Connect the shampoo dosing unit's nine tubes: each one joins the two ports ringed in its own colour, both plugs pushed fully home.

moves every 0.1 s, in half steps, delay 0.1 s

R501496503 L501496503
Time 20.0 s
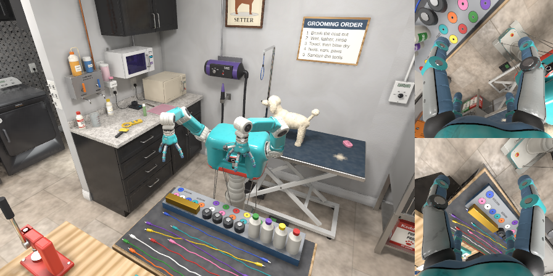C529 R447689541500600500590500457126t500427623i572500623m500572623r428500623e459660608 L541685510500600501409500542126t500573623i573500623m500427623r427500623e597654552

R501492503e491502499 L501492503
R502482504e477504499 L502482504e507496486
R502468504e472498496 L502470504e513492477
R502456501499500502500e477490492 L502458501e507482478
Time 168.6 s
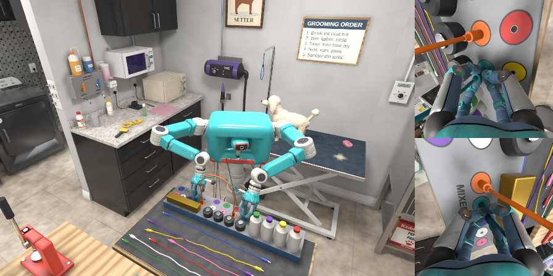C529 R483737507483593468406474476001t500497622i510500623m500511623r494500622e430669557 L546740474467585460483537591004t500504621i515500622m500486622r495500623e627670522

R499502502 L501526503501500498500t500474477i462500466m500538465r538500458
L499526502503500495500t500472473i459500461m500540460r540500452
L500526500504500493500
L500526500506500499500i460500461m500540460
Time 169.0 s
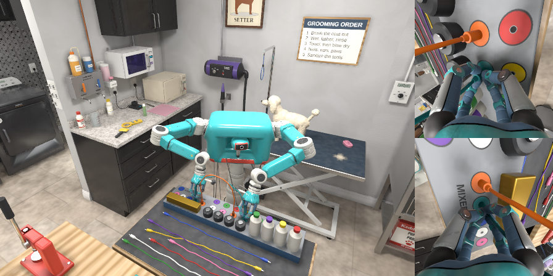C529 R483737507482593467406474476001t500497622i510500623m500511623r494500622e430669557 L546741474469586459483537591003t500503620i515500622m500487622r495500623e626670522

L503526499504500505500
L502526501501500503500
L499524502497500498500
L499518502501500496500e487500498
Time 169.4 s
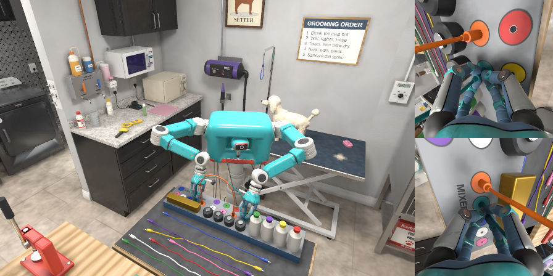C529 R483737507482593467406474476001t500497622i510500623m500511623r494500622e430669557 L546741474466584458482539591003t500503620i515500621m500487622r495500623e627671522

L500510500505500496500
L500506500
L500504500504500498500
hold
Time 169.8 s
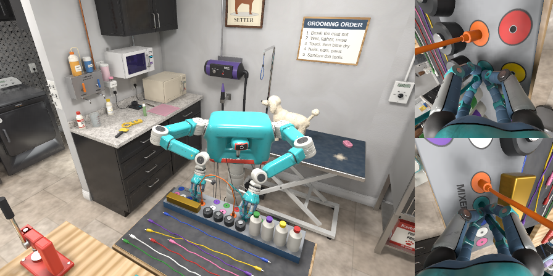C529 R483737507482593468406474476001t500497622i510500623m500511623r494500622e430669557 L546741474468586460483537591003t500503620i515500621m500487622r495500623e626669522

L499504502
hold
hold
L498502496511500491500
L496500495524500482500
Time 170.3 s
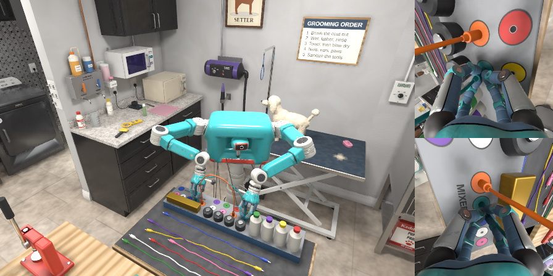C529 R483737507482593468406474476001t500497622i510500623m500511623r494500622e430669557 L546741474470588462484534593003t500503620i515500621m500487622r495500623e624669522

L495500497519500486500
L498504499
L499512502502500497500
L499520502503500495500
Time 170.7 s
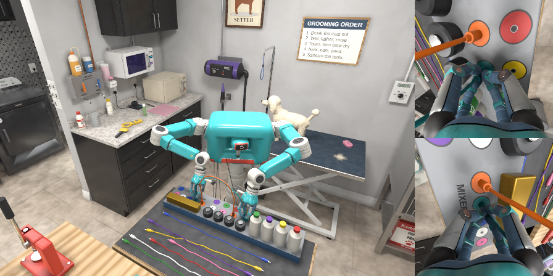C529 R483737507482593468406474476001t500497622i510500623m500511623r494500622e430669557 L546741473476592469486528595003t500503620i515500621m500487622r495500623e620670522

L500524500506500499500
L503526499505500503500t500473474
L502530501501500506500
L502532504498500503500
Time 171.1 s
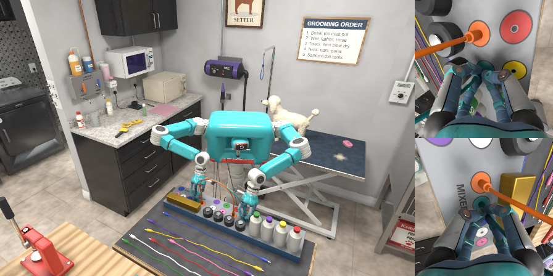C529 R483737507482593467406474476001t500497622i510500623m500511623r494500622e430669557 L546741473473591469485528595003t500503620i515500621m500487622r495500623e621671522

L501530503498500496500
L497520501498500492500
L497512501503500495500
L499506502
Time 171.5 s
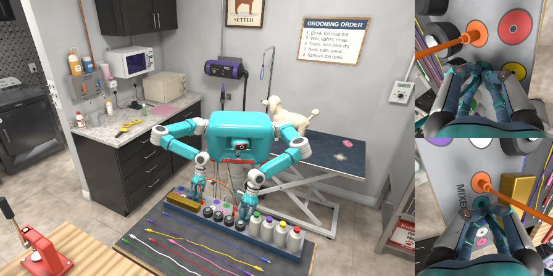C529 R483737507482593467406474476001t500497622i510500623m500511623r494500622e430669557 L546742473475591468486530594004t500503620i514500621m500487622r495500623e621670522

L499502502506500499500
L499498502
hold
hold
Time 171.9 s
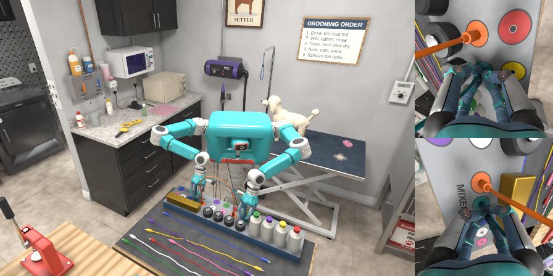C529 R483737507482593468406474476001t500497622i510500623m500511623r494500622e430669557 L546742473476592470486528595004t500503620i514500621m500487622r495500623e620670522

Lt500475478i463500467m500538465r538500458
Rt500517487i472500479m500471478r526500479 Lt500484489i475500484m500526483r526500479
R500500500t500505494i485500489m500485489r512500490 L500498500t500498499i497500499m500503499r503500499
Rt500488500i504500498m500503498r492500499 L500496500t500501500i501500500m500499500r499500500
Rt500481501i512500500m500512500r484500501 Lt500502500i502500500m500498500r498500500
R502498501i514500501m500513501r484500502 L500498500t500503499i502500499m500498499r498500499
Ri512500501m500512501 Lt500509500i506500500m500494500r491500499
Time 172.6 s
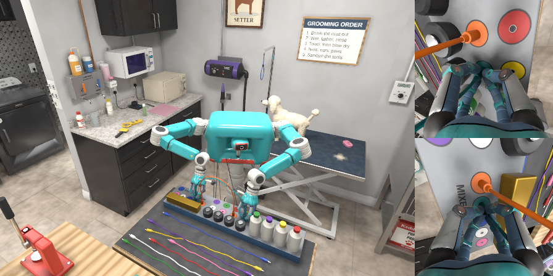C529 R483737507483593468406474476019t500484622i516500622m500516622r486500622e431669557 L546742473476592470486527595010t500507622i517500622m500484623r491500624e620670522

Ri505500501m500505501 Lt500518501i518500500m500483500r481500499
Rm500501500 L501498503t500518502i518500501m500482501
R503492509i499500500m500499500 Lt500513501i511500501m500490500r486500500
R508484517 Lt500507501i501500501m500499501
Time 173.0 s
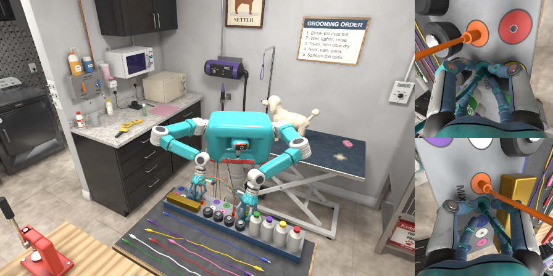C529 R483737507483593468406474476033t500477623i524500623m500524623r477500623e431669557 L546742473476592470486527595041t500524623i532500622m500469623r476500623e620670522

R515474532502498504500 L506494506i495500500m500503500
R522464553506494509500 L512486515t500505501i495500500
R515462560515490514500 L520478525499502502500i497500500m500502500
R490468556525484524500 L530468539t500501500
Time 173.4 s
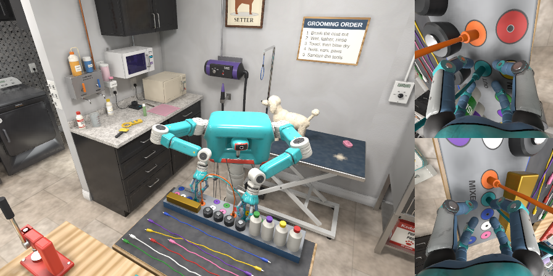C529 R486731515480593471409471472033t500477623i523500623m500523623r477500623e432664557 L548740475476592470486527595045t500529623i530500623m500470623r472500623e624668522

R461478541532480528500 L536458550499504502500t500499500
R437488523536478526500e491482513 L540450562499506502500
R422492509539476521500 L536442569498510503500
R415494502539476516500 L524432566497514505500e552448530
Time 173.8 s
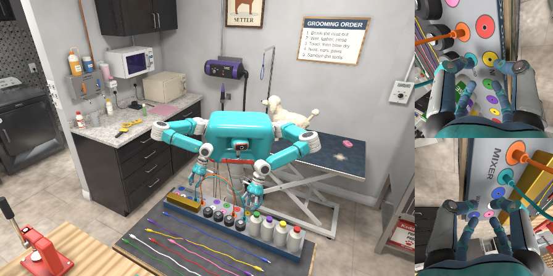C529 R476727523465593490421465450033t500477623i523500623m500523623r477500623e431660560 L556731487473591470489528595044t500529623i529500623m500471623r471500623e638658526

R412496499542478513500 L511424560497514505500e541452529
R412496499543478507500 L505418558497514505500e536458529
R415494499544478503500 L503418554497516505500e533462529
R412494499544478498500 L503416554497516505500
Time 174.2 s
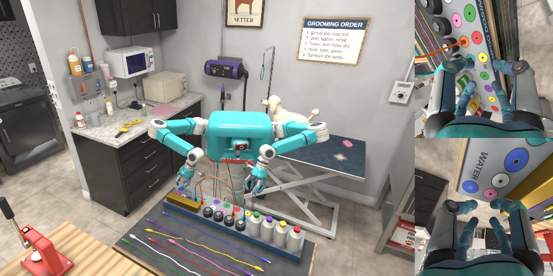C529 R456727523458590513433479428033t500477623i523500623m500523623r477500623e426661564 L558714500465589470499531595044t500529623i529500623m500471623r471500623e646648533

R412494499543478493500 L503418554497516505500
R412496499541478489500 L501420553497516505500
R416496500539480485500e497498505 L501426549497514505500
R426496499533482483500e502492501 L500434543497512505500
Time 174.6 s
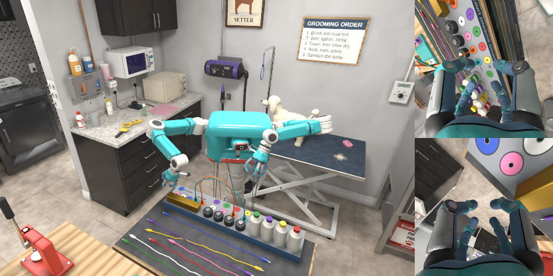C529 R437726523461585535446509417033t500477623i523500623m500523623r477500623e424663566 L558697511458587472509534594044t500529623i529500623m500471623r471500623e652642540

R436494499525484483500 L502444537498512503500
R447496501523488484500 L501454532498510503500
R458496501516490487500e503500495 L501464524498506503500
R471496500511492491500e506494494 L501472517499504502500
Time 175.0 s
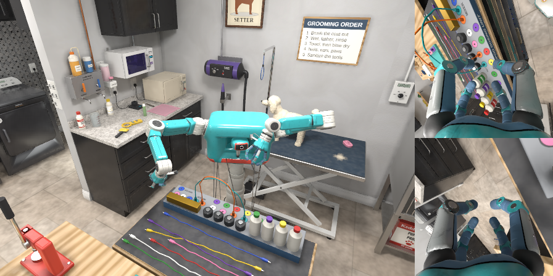C529 R424726524468581548457533416033t500477623i523500623m500523623r477500623e424663566 L558685519454585474515537592044t500529623i529500623m500471623r471500623e655639543

R483496501506496494500e505496496 L501480513500504500500
L500490507500502500500
hold
R502496501500500500500
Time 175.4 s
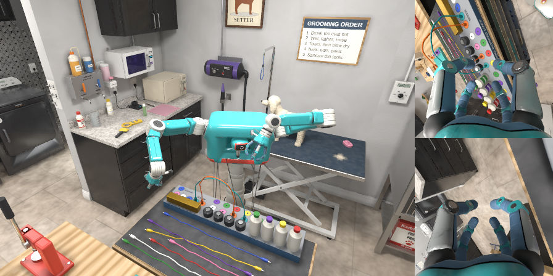C529 R420726524469581551460538416033t500477623i523500623m500523623r477500623e425663565 L559682521453584474517537591044t500529623i529500623m500471623r471500623e656638544

hold
hold
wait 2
L501500503
hold
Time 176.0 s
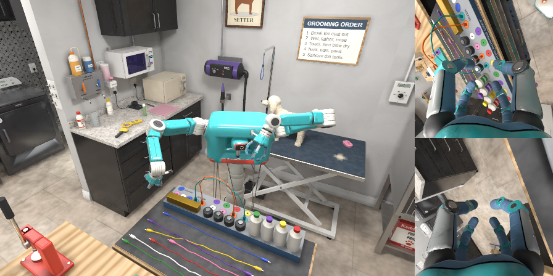C529 R420725523470581551460538416033t500477623i523500623m500523623r477500623e425663565 L559682521453584474517537591044t500529623i529500623m500471623r471500623e656638544

hold
hold
B501500503
B503500512
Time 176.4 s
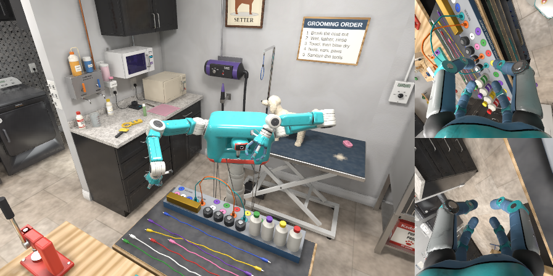C529 R421725523469581551460538416033t500477623i523500623m500523623r477500623e425663565 L559683521453584474517537591044t500529623i529500623m500471623r471500623e656638544

B506500527
R503498499 L503498502 B509501541
B512502551
L502498497 B515504560
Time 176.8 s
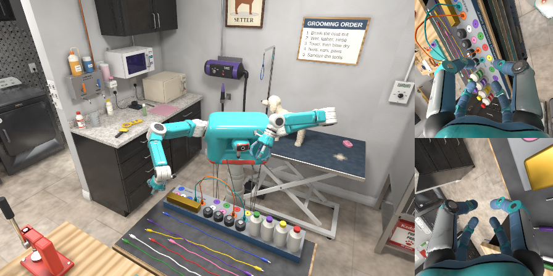C529 R431725505464581547470537412033t500477623i523500623m500523623r477500623e430663547 L569683519456584469506537593044t500529623i529500623m500471623r471500623e662638552

R501498498 B517505566
R503498499500498500500 B517507563
B517510556
L499498502 B517513549
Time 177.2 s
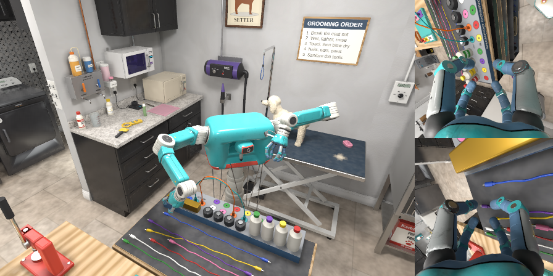C529 R459725471454581536493538408033t500477623i523500623m500523623r477500623e448663511 L589682517465584459484537591044t500529623i529500623m500471623r471500623e672638573

B516515541
B514517532
B511519521
R496496502 B508520508
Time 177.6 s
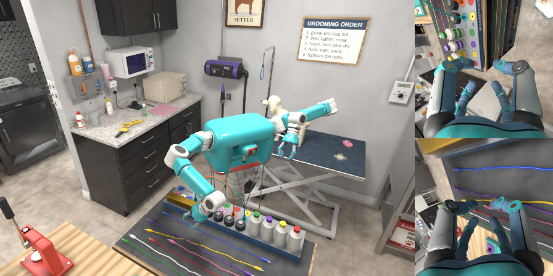C529 R483726451448581528508538408033t500477623i523500623m500523623r477500623e465663489 L604683517472584454469537588044t500529623i529500623m500471623r471500623e676638586

R495496504500502500500 B504522495
hold
hold
hold
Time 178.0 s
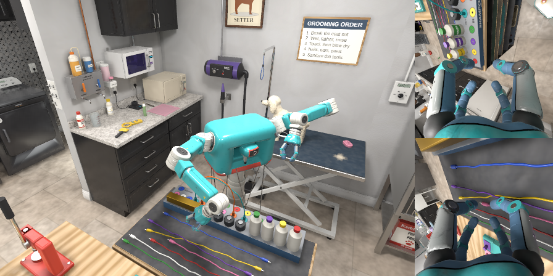C529 R481725451449581529506538408033t500477623i523500623m500523623r477500623e464663489 L603682516471584455470537588044t500529623i529500623m500471623r471500623e676638584

hold
hold
hold
hold
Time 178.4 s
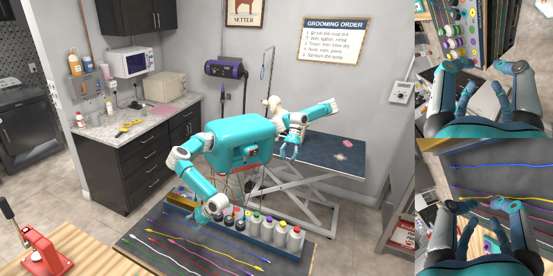C529 R482725451449581529506538408033t500477623i523500623m500523623r477500623e465663489 L603683516471584455470537588044t500529623i529500623m500471623r471500623e676638584

hold
hold
R486502493502498501500 L483498501499498502500 B500500500
R470508480505494503500 L467498500497494501500
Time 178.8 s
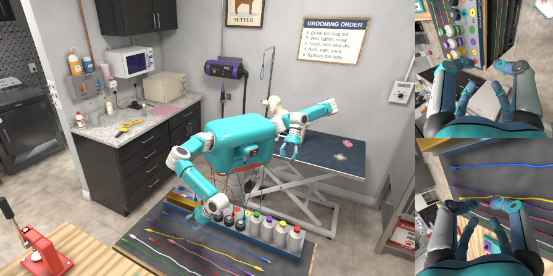C529 R480726450448580530507538408033t500477623i523500623m500523623r477500623e464663489 L602683516471584454469537588044t500529623i529500623m500471623r471500623e676638583

R452520468508492505500 L447496496496492499500
R441528466510492507500 L431496500494490501500
R446540469508490505500 L430496502493488503500
R456552476507492504500 L435498498493488503500e448470470
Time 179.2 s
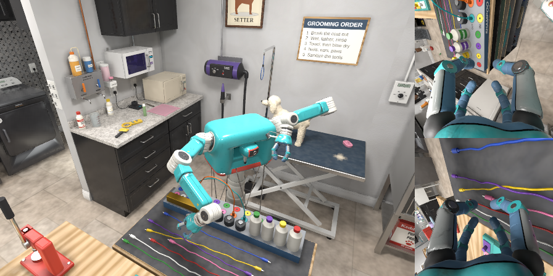C529 R469732443443576532511545411033t500477623i523500623m500523623r477500623e467669487 L589682515474582449463540584044t500529623i529500623m500471623r471500623e667633575

R469552489503496502500 L445498497496492502500e452474475
R479544498502496501500 L455496499497494501500
R489532502 L466496501497494501500
R495524504 L477498502497496501500
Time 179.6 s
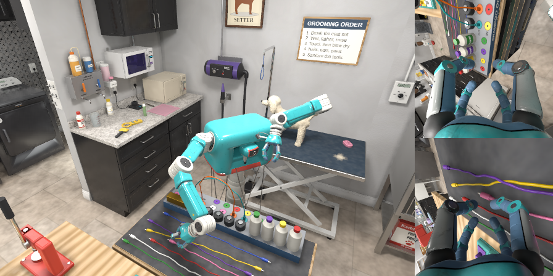C529 R464743442441574532513547413033t500477623i523500623m500523623r477500623e467676486 L579682514477581446457542580044t500529623i529500623m500471623r471500623e657628571

R499510502 L489498502497498501500
R499502502
hold
R498496503 L499496502
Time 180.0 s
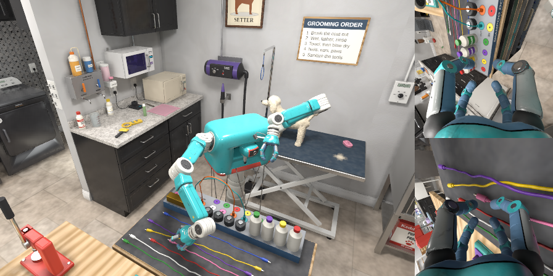C529 R464745442441574532513547413033t500477623i523500623m500523623r477500623e468677486 L578682514477580445456543579044t500529623i529500623m500471623r471500623e656628571

R496496502 L497498501
R487502508500502500500
R480508516500504500500
R473514518500504500500
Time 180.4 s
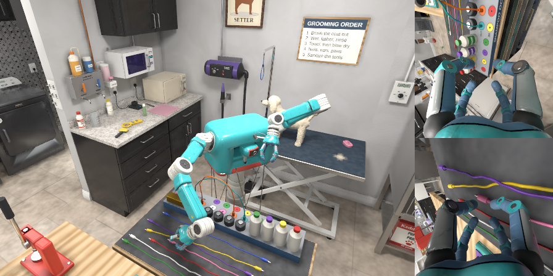C529 R461746443441574532511547413033t500477623i523500623m500523623r477500623e465677486 L577683514477580445456542579044t500529623i529500623m500471623r471500623e656628570

R471518519500504500500
R475520517500504500500
R481520514e491502503
R489516509
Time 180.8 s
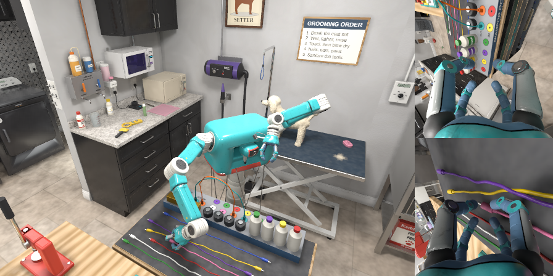C529 R456751446442574534509547412033t500477623i523500623m500523623r477500623e461678488 L577682514477580445456543579044t500529623i529500623m500471623r471500623e656628570

R495510504
R498508503
hold
Ri501500501
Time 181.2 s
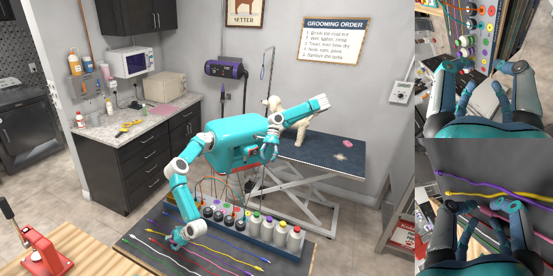C529 R456751447442575533509547412031t500477623i522500622m500522622r477500623e461678488 L577683514477580445456543579044t500529623i529500623m500471623r471500623e656627570

hold
R498504503t500503500i498500501m500498501r504500500
R498500503t500504500i497500501m500497501r505500500
R499496502502498501500t500504500i496500500m500496500
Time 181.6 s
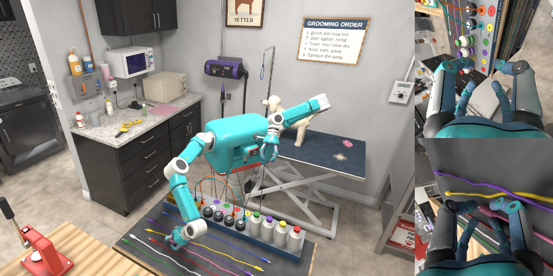C529 R456751447443575533510547412028t500479623i520500623m500520623r479500623e461678488 L577683514477580445456542579044t500529623i529500623m500471623r471500623e656628570

Rt500504500i495500500m500495500r505500500
R499496502500498500500t500504500i495500500m500495500r505500500
Rt500504500i498500500m500500501r505500500
R499498502t500504501i501500500m500501500r505500500
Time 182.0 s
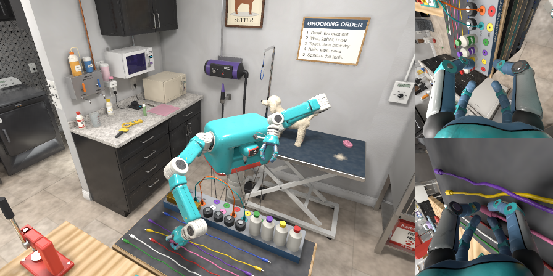C529 R456751447442574533511547412020t500484623i517500624m500518624r485500623e461678488 L577683514477580445456543579044t500529623i529500623m500471623r471500623e656627570

R499500502t500504500r505500500
Rt500505500m500500499r505500500
R500500500t500505500r506500500
Rt500505500r506500500
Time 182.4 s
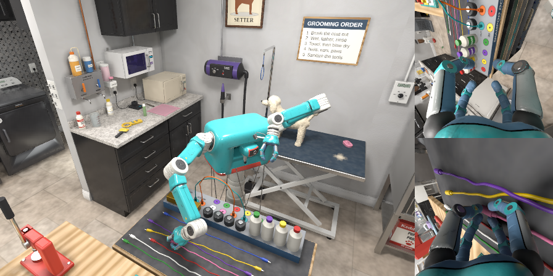C529 R456752447442574533511547412015t500490623i518500623m500518623r490500624e461678488 L577683514477580445456543579044t500529623i529500623m500471623r471500623e656627570

R501500503t500505500r506500500
R501502503t500505500r506500499
Rt500505500r502500499
Rt500504497i494500498m500494498r508500495
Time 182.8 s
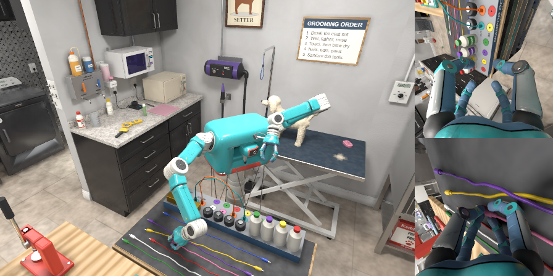C529 R456752447442574533510547412012t500493624i518500623m500518623r493500625e461678488 L577683514477580445456543579044t500529623i529500623m500471623r471500623e656627570

Rt500509493i486500494m500487494r516500490
Rt500506495i490500496m500490496r512500493
R500500500t500506496i491500496r513500493
R500496500t500506496i490500495m500490495r514500492
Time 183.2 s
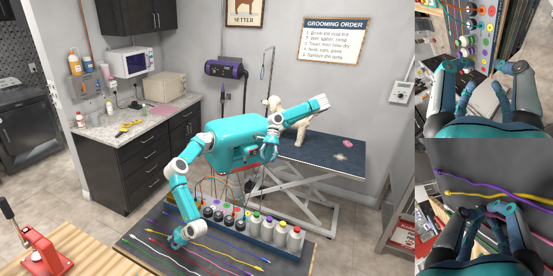C529 R456752447442574533510547412009t500494622i516500623m500516622r493500624e461678488 L577683514477580445456543579044t500529623i529500623m500471623r471500623e656627570

R499490502t500508496i489500495m500489495r515500491
R501484503t500508495i487500494m500488494r516500490
R502476501
R503472499
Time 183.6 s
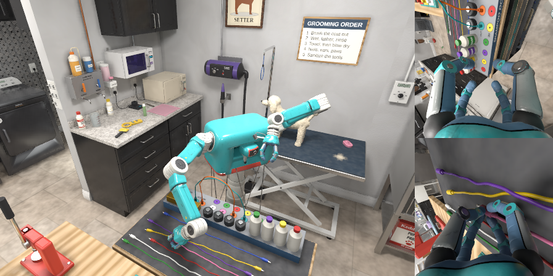C529 R456749447442574533511547412008t500494622i516500623m500516622r494500623e461676488 L577683514477580445456542579044t500529623i529500623m500471623r471500623e656627570

R500480500
hold
R499496502
hold
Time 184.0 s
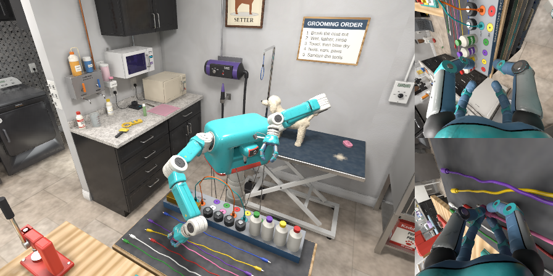C529 R456747446442574533511547412008t500494622i516500623m500516622r494500623e460675488 L577683514477580445456543579044t500529623i529500623m500471623r471500623e656627570

hold
hold
hold
hold
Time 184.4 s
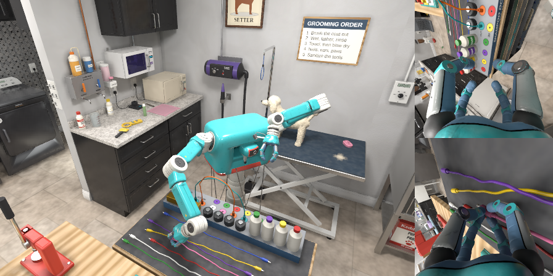C529 R456747446442574533511547412008t500494622i516500623m500516622r494500623e460675488 L577683514477580445456543579044t500529623i529500623m500471623r471500623e656627570

hold
R504480501496498502500
R512460500491494503500
R521440497484488506500
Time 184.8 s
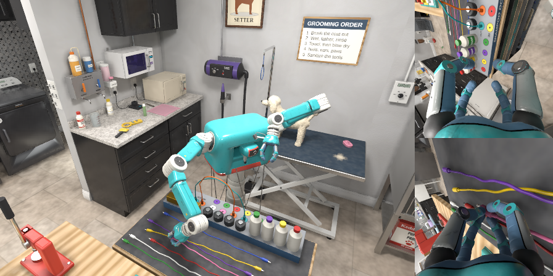C529 R457743446440575529512544411008t500494622i516500623m500516622r494500623e459672489 L577683514477580445456542579044t500529623i529500623m500471623r471500623e656627570

R530424494478482512500
R543410490471478515500e497444515
R551406488466474516500e505440515
R555406489463472516500
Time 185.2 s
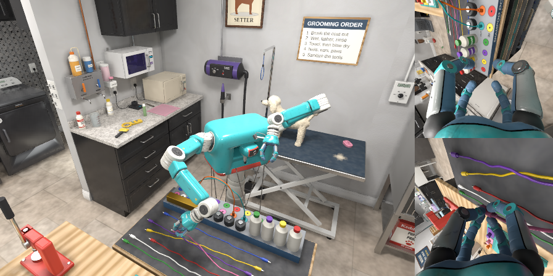C529 R466725443430571502524527407008t500494622i516500623m500516622r494500623e458661492 L577683514477580445456542579044t500529623i529500623m500471623r471500623e656628570

R555412489464472515500
R558416485466472516500
R559420484465472517500
R560422485463470516500
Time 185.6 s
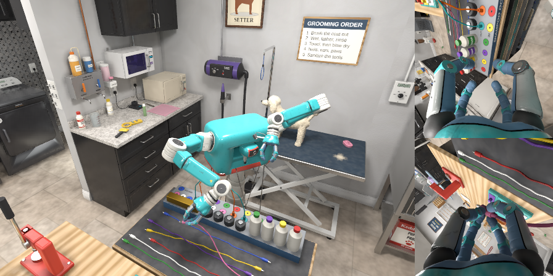C529 R479706439425558468542505409008t500494622i516500623m500516622r494500623e461653494 L577683514477580445456543579044t500529623i529500623m500471623r471500623e656628571

R559426486465470517500
R559428484465470517500
R560430482465470517500e531474501
R561432483466470519500e532472502
